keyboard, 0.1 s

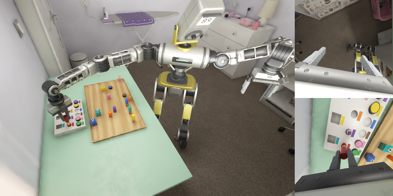R -438 682 581, 0 100 0, 60 0 80, 20. L 550 484 596, 0 100 0, -98 0 19, 110. Base. Camera 781, 2 67 74, 100 -3 0

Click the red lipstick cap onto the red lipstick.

R> f6 x20
